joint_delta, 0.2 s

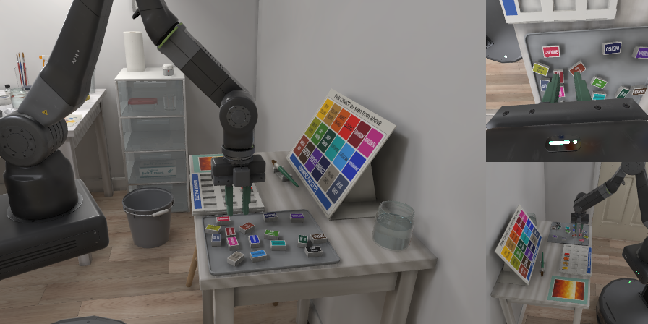R joints 33 40 94 0 46 -102, 412 -306 863, 0 0 -100, 93 -36 0, 24. Torso joints 431. Base. Camera 2 -936 1292, 51 77 -39, 83 -55 2

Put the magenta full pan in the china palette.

R559508495498497437500 B500500500
